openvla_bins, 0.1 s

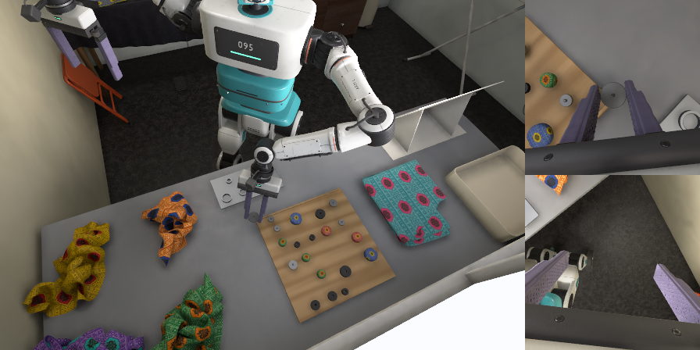R -466 -299 779, -4 52 85, -94 -31 14, 128. L -30 141 950, -15 81 57, -96 -25 11, 38. Base. Camera 954, 5 -52 -85

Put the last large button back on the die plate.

128 128 128 128 128 128 255 117 115 136 129 129 129 63 128 128 128
